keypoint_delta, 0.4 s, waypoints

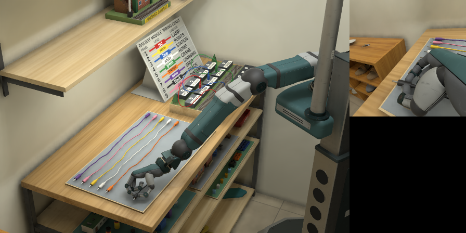R -133 1254 1507, -26 65 -72, -94 0 34, 1, tips 17 35 106, 18 56 108, 6 45 63. Base. Camera 2102, 0 52 85, 100 0 0

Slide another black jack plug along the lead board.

R498520498494500502503499499t501503499i501496498m500500501 B500500500
